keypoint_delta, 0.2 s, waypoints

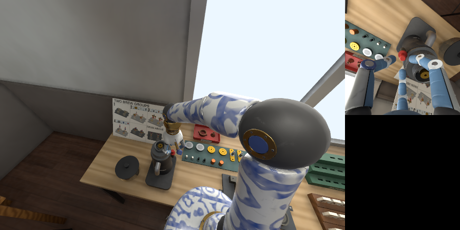R 2 581 335, 1 100 1, -98 0 22, 34, tips 0 -25 147, 22 12 146, -21 12 147. Base. Camera 845, 0 71 70, 100 0 0

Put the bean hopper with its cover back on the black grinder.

R497495500505500498497500500t500498500i502502501m498502500
